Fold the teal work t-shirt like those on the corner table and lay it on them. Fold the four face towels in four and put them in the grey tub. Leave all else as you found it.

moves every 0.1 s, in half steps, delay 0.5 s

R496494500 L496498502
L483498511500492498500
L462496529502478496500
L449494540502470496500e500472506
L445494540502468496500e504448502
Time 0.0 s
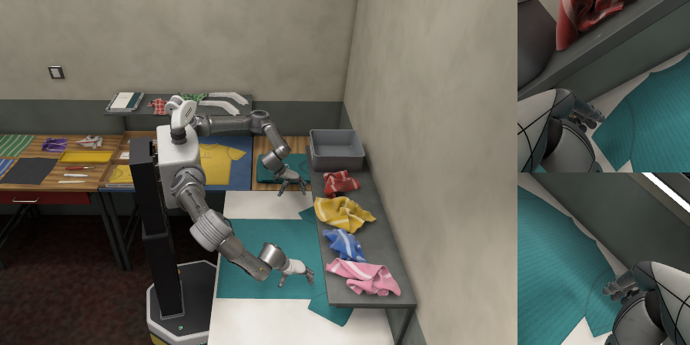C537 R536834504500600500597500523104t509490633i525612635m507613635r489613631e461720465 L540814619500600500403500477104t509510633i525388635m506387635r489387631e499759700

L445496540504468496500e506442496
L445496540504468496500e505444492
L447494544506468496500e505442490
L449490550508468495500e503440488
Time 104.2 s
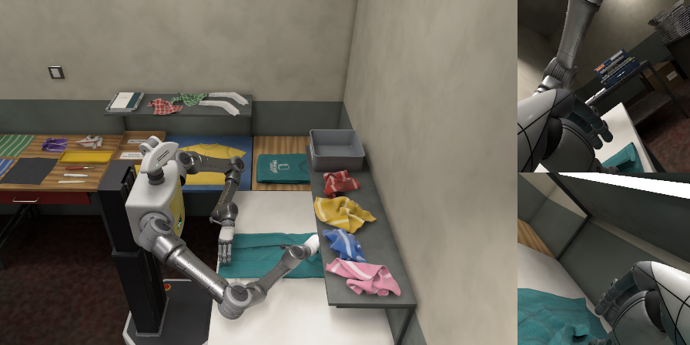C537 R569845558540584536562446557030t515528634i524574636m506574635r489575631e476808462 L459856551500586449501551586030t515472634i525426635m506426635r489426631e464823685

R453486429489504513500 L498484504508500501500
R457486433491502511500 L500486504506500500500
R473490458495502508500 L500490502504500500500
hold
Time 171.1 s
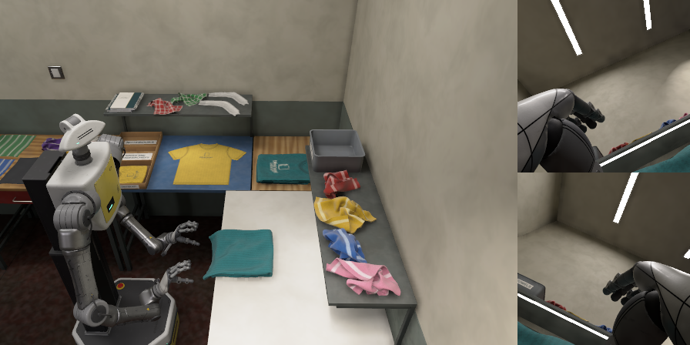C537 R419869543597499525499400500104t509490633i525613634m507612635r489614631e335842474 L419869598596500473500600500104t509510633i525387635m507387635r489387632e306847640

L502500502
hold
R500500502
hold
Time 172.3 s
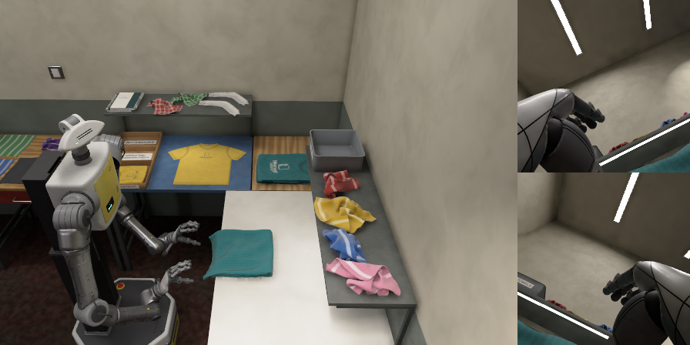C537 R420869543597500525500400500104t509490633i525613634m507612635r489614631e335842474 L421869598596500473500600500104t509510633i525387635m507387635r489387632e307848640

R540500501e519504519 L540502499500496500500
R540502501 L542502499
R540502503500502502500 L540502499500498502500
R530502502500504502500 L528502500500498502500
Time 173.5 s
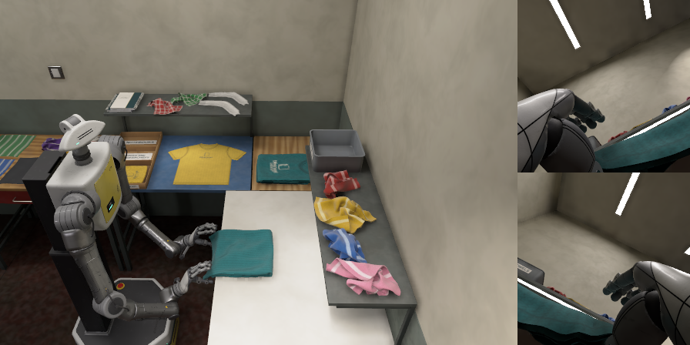C537 R442871543598500520500400499104t509490633i525613634m507612635r489614631e349843483 L443871597598500478500600500104t509510633i525387635m507387635r489387632e327850634

R515498507 L516500501
R514500505 L514498501
R508498503 L506498500
L500498500
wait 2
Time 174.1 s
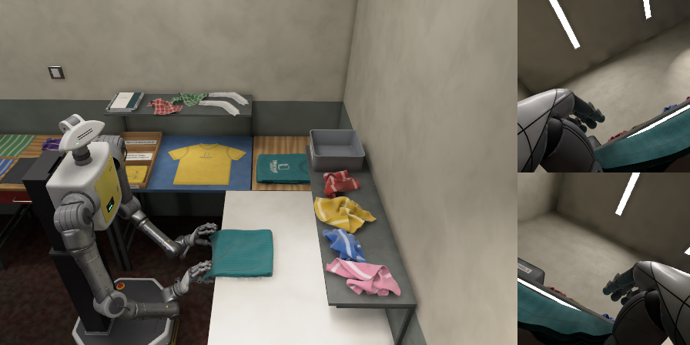C537 R443871544598500520500400499104t509490633i525613634m507612635r489614631e350843484 L444871597598500478500600500104t509510633i525387635m507387635r489387632e328850634

Rt501504501i500495501m500498500r500498500 Lt500499501i500503501m500502500r500502500
Rt501507501i500492501m500495500r500494500 Lt501496501i500506501m500505500r500505500
Rm500495500 Lt501495500m500505500
Rt501504500i500495500m500495500r500494500 Lt501495500i500504500m500505500r500504500
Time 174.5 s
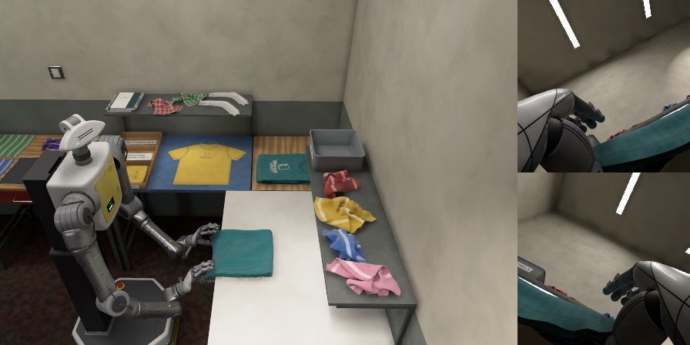C537 R446871545598500520500400499104t509490633i525613634m507612635r489614631e352843485 L446871597598500478500600500104t509510633i525387635m507387635r489387632e330850634

Rt501503500i500495500m500495500r500494500 Lt501496500i500503500m500505500r500504500
Rt501504500i500495500m500495500r500494500 Lt501495500i500503499m500505500r500504500
Rt501504500i500495500m500495500r500494500 Lt501495500i500503499m500505500r500504500
Rt501504500i500495500m500495500r500494500 Lt501495500i500504500m500505500r500504500
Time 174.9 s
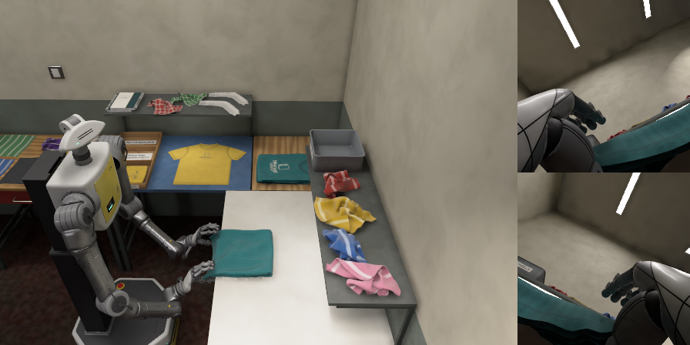C537 R445871544598500520500400499096t510495634i525606636m507609635r489609631e352843485 L446871597598500478500600500099t509507634i525393636m507391635r489391632e330850634

Rt501504500i500495500m500495500r500494500 Lt501495500i500506500m500505500r500504500
Rt501504500i500495500m500495500r500494500 Lt501495500i500506500m500505500r500505500
Rt501504500i500495500m500495500r500494500 Lt501495500i500505500m500505500r500505500
Rt501504500i500495500m500495500r500495500 Lt501495500i500506500m500505500r500505500
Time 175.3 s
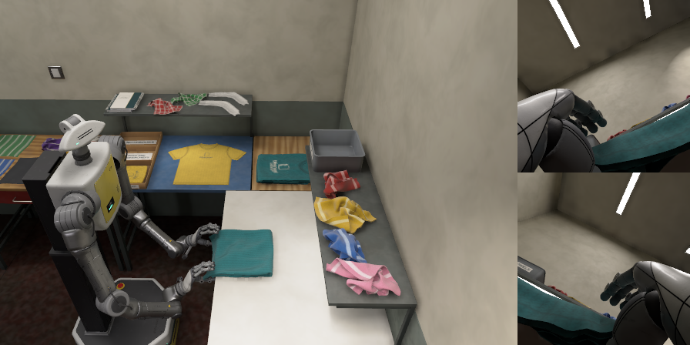C537 R445871544598500520500400499084t510500634i525599635m507603635r489602631e352843485 L446871597598500478500600500087t510500634i525397635m507397635r489396631e330850634

Rt501504500i500495500m500495500r500495500 Lt501495500i500506500m500505500r500505500
Rt501504500i500495500m500495500r500495500 Lt501495500i500505500m500505500r500505500
Rt501504500i500495500m500495500r500495500 Lt501495500i500505500m500505500r500505500
Rt501505500i500495500m500495500r500495500 Lt501495500i500505500m500505500r500505500
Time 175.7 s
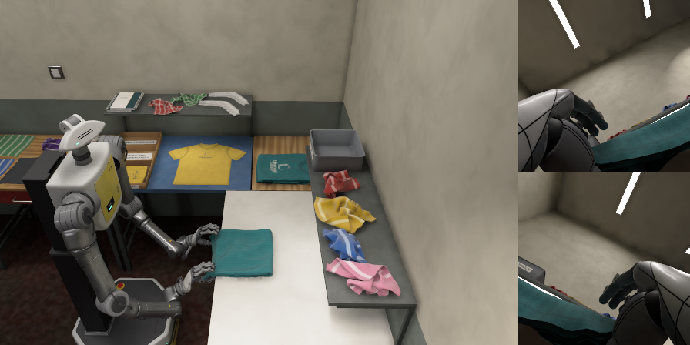C537 R445871544598500520500400499073t511505634i525593635m506596635r489594631e352843485 L446871597598500478500600500074t511494634i525404635m506404635r489401631e330850634

Rt501505500i500495500m500495500r500495500 Lt501496500i500505500m500505500r500505500
Rt501505500i500495500m500495500r500495500 Lt501496500i500505500m500505500r500505500
Rt501504500i500495500m500495500r500495500 Lt501496500i500505500m500505500r500505500
Rt501504500i500495500m500495500r500495500 Li500505500m500505500r500505500
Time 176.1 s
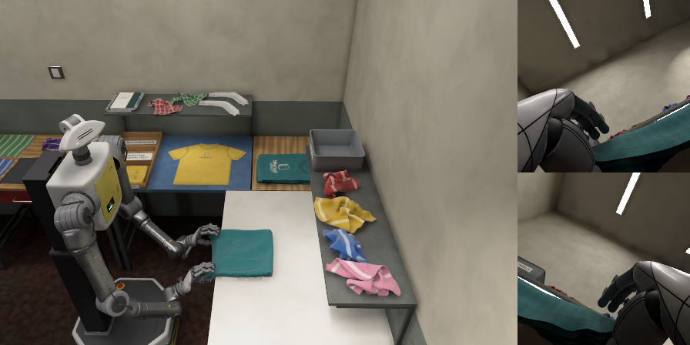C537 R445871544598500520500400499061t512510634i525586635m506590635r489587631e352843485 L446871597598500478500600500061t512488634i525411635m506410635r489408631e330850634

Rt501504500i500495500m500495500r500496500 Lt501497500i500505500m500505500r500505500
Rt501504500i500495500m500495500r500496500 Lt500497500i500505500m500505500r500505500
Rt501504500i500495500m500495500r500496500 Lt501497500i500505500m500505500r500505500
Rt501504500i500495500m500495500r500496500 Lt501497500i500505500m500505500r500505500
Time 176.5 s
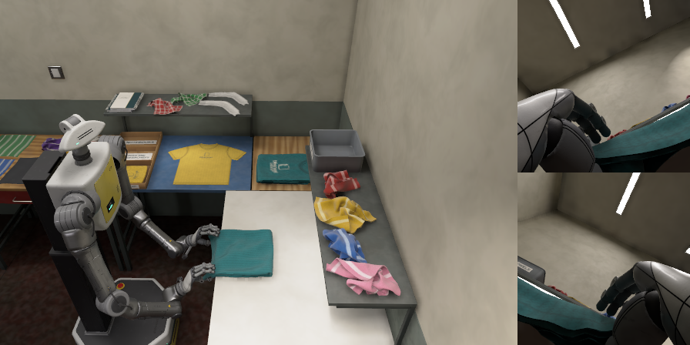C537 R445871544598500520500400499049t513516634i524580635m506583635r489581631e352843485 L446871597598500478500600500049t513483634i525417635m506417635r489414631e330850634

Rt501504500i500495500m500495500r500496500 Lt501496500i500505500m500505500r500505500
Rt501504500i500495500m500495500r500496500 Li500505500m500505500r500505500
Rt501504500i500494500m500495500r500496500 Lt501497501i500505500m500505500r500506500
Rt501504500i500494500m500495500r500495500 Lt501497501i500505500m500505500r500506500
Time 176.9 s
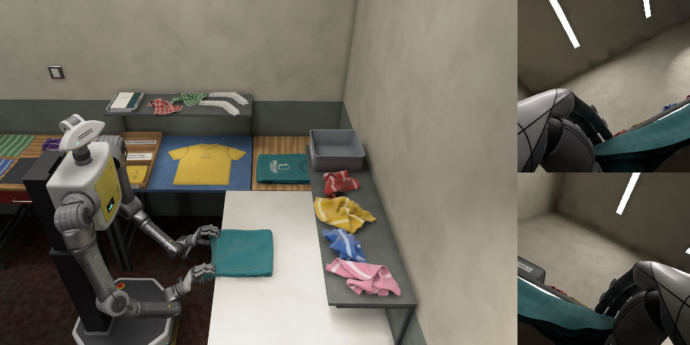C537 R445871544598500520500400499037t514521634i524573636m506577635r489575631e352843485 L446871597598500478500600500039t514479634i525424635m506423635r489421631e330850634

Rt501504501i500494500m500495500r500495500 Lt501496500i500505500m500505500r500506500
Rt501504500i500493499m500495499r500495500 Lt501494500i500505500m500506500r500506500
Rt501505500i500492499m500494499r500495500 Lt501494500i500506500m500506500r500506499
Rt501506500i500492499m500494500r500495500 Lt501495500i500507500m500507499r500507499
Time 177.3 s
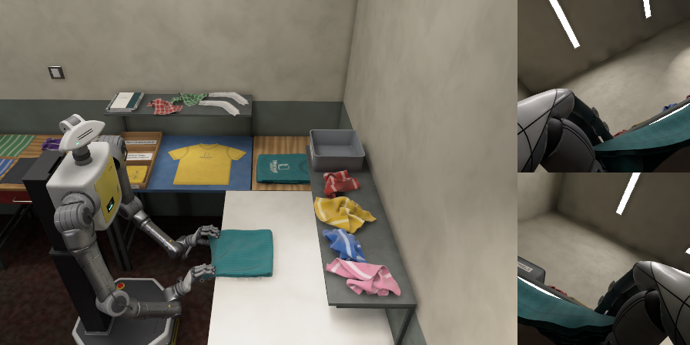C537 R445871544598500520500400499027t515526634i525568636m506570635r489570631e352843485 L446871597598500478500600500029t514475634i525430635m506429635r489427632e330850634

Rr500494500 Lt501494500i500508499m500508499r500507499
Rt501506500i499497499m500493499r500494500 Lt501494500i500508499m500508499r500506499
Rt501507500m500492499r500493499 Lt501494500i499508499m500502499r500507499
Rt501508499m500497498r500492499 Lt501494500r500507499
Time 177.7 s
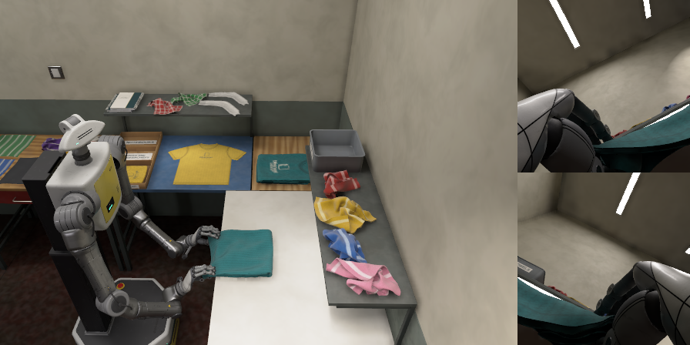C537 R445871544598500520500400499017t515530634i525562636m506566636r489565631e352843485 L446871597598500478500600500020t515470634i525435636m506434636r489433632e330850634

Rt502509499r500496498 L502504500t501493499i499504498r500505499
Rt501511497i499491497m500493497r500495498 Lt501492499r500502498
Rt502522492i497484494m499488496r500493497 Lt501490497i498510497m500506498r500505498
Rt504532486i495478491m499485494r500492497 Lt503477492i496517494m499509496r500506498
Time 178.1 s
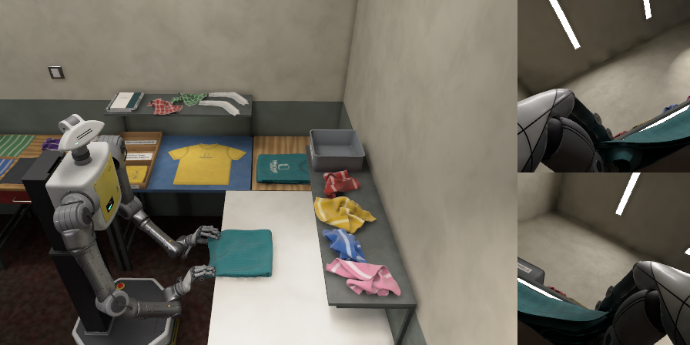C537 R445870544598499520500400499011t516534635i526561637m507563637r489561633e352843485 L446870597598499478501600500010t516465635i526440637m507438637r489438632e330850634

Rt504534484i495477490m499485493 Lt504467485i494523490m499513494r500507497
Rt504533485r500492496 Lt504466484i494525489m499513494r500507497
Rt504532485i501476490 Lt504467484
Rt504532485 Lt504468485
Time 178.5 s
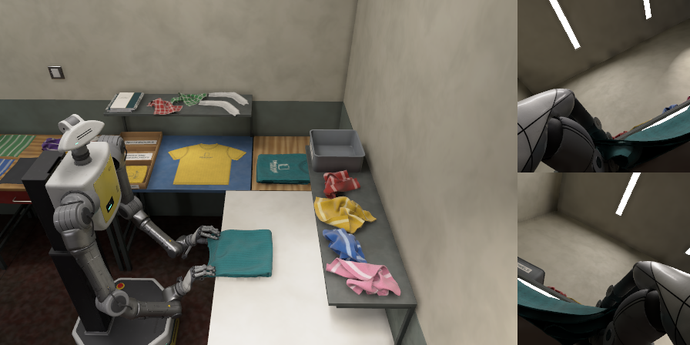C537 R445870544598499520499400500008t516538635i526562637m507563637r489560633e352843485 L446870597598499478501600500008t516463636i526441637m507437637r489438632e330850634

Rt504533485m498485493r501493497 Lt504468485i493525489
Rt504532485 Lt504468485
R500502502t504533485m499485493 Lt504468485
Rt504533485 L500506502t504468485
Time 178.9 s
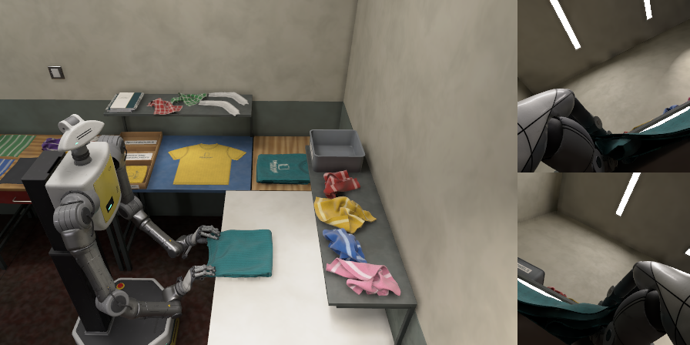C537 R445870544598499520499400500005t517540634i525561637m507562637r488559632e352843485 L446870597598499478501600500003t517459634i527441637m506438636r489439632e330850634

Rt504533485 L500504502t504468485
R500502500t504533485 Lt504468485
Rt504533485 Lt504468485
Rt504533485 Lt504468485
Rt504533485 L500504500t504468485
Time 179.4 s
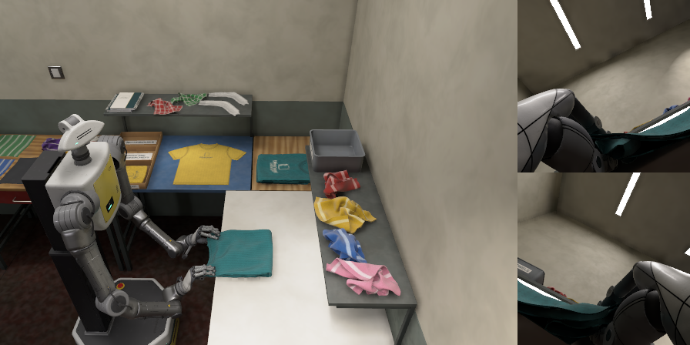C537 R445870545598499520499400500005t517540634i525561637m506562637r489559632e352843485 L446870597598499478501600500003t517459634i527441637m506438636r488439632e330850634

Rt504533485 Lt504468485
R500500500t504533485 Lt504468485
Rt504533485 Lt504468485
Rt504533485 Lt504468485
Rt504533485 L500502502t504468485
R500500502t504533485 Lt504468485
Rt504533485 Lt504468485
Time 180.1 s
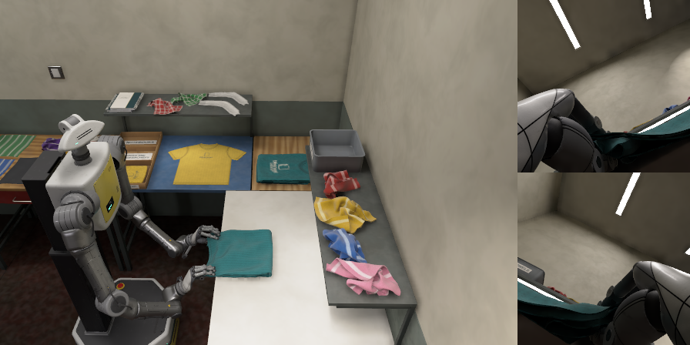C537 R445870544598499520500400500005t517540634i525561637m506562637r489559632e352843485 L446869597598499478501600500003t517459634i526441637m506439636r488439632e330850634

Rt504533485 Lt504468485
Rt504533485 L500502500t504468485
R500500500t504533485 Lt504468485
Rt504533485 Lt504468485
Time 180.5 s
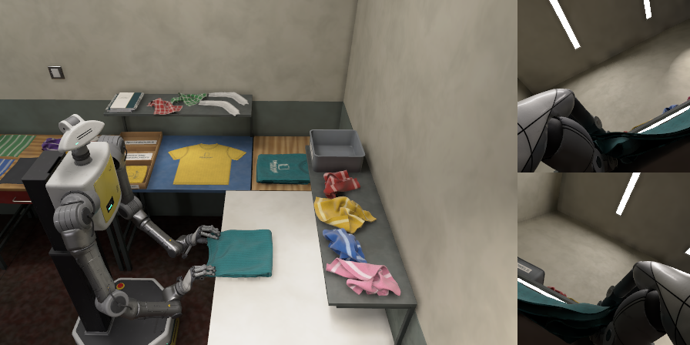C537 R445870544598500520500400500005t517540634i525561637m506562637r489559632e352843485 L446869597598499478501600500003t517459634i526441637m506439636r488439632e329850634

Rt504533485 Lt504468485
Rt504533485 Lt504468485
R500500502t504533485 L498500502t504468485
Rt504533485 Lt504468485
R500498500t504533485 Lt504468485
Rt504533485 L500502500t504468485
Rt504533485 Lt504468485
Rt504533485 Lt504468485
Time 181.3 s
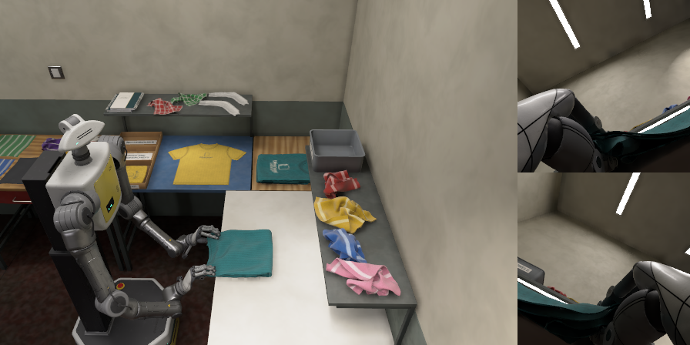C537 R445869544598500520500400499005t517540634i525561637m506561637r489558632e352843485 L446869597598500478500600500003t517459634i526441637m506439636r488440632e329850634

R498498502t504533485 L498500500t504468485
Rt504533485 Lt504468485
Rt504533485 Lt504468485
Rt504533485 Lt504468485
Rt504533485 L498500502t504468485
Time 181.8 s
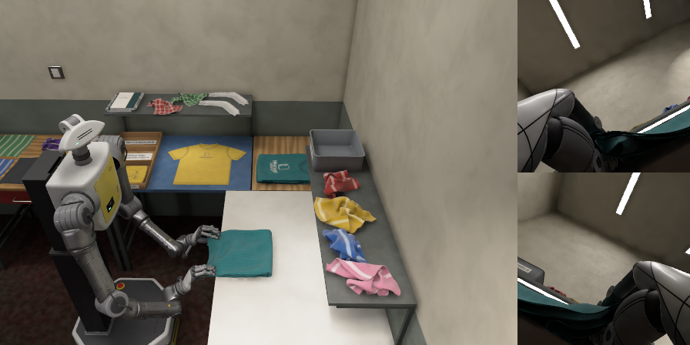C537 R445869544598500520500400499005t517540635i525561637m506561637r489558632e352843484 L446869597598500478500600500003t517459634i526441637m506439636r489440632e329850634

R500498500t504533485 Lt504468485
Rt504533485 Lt504468485
Rt504533485 L500500500t504468485
R498498502t504533485i496476490 Lt504468485
Rt504533485 L498498500t504468485
R498498500t504533484 Lt504468485
Rt504534484 Lt504468485
Rt504534484 Lt504468485
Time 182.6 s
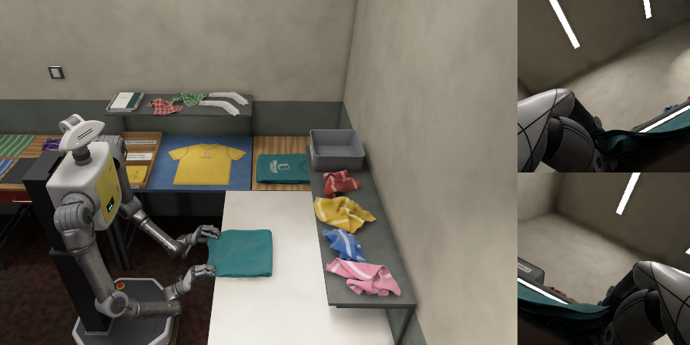C537 R446869544598500520500400499005t517540635i525561637m506561637r489557632e352843484 L446869597598500478500600500003t517459634i526441637m506439636r489440632e329850634

Rt504534484 Lt504468485
Rt504534484 Lt504468485
R500494502t504534484 L500496500t504468485
R504476502498500504500t504534484 L504478500500500506500t504468485
R506454500497500510500t504534484 L506456502501500512500t504468485
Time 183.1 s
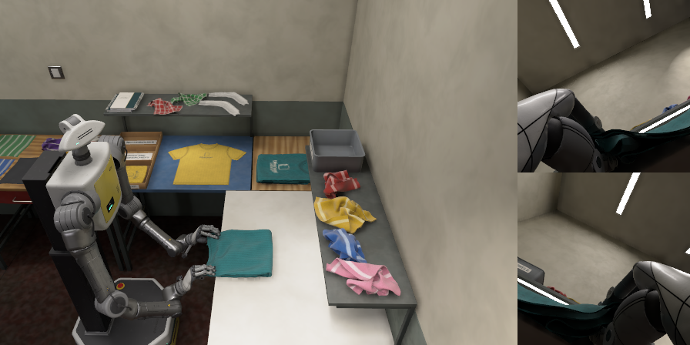C537 R445869544598500520500400499005t517539635i524560637m506561637r489557631e351843484 L446869597598500478500600500003t517459634i526441637m506439636r489440632e328850634

R508442497497500514500t504534484 L510442501503500512500t504467485
R510444499497500514500t504534484m500486493 L510442501503500514500t503470487i494523490m500511495
R516446501495500516500t504534484 L514444501503500516500t504467485i493525489m500512494
R520448501495500518500t504534484 L520446501503500518500t504467485
R524448500495500518500t504535484e488492479 L524448500503500520500t504467485
R524448500495498518500t504535484 L526448502505498520500t504467484
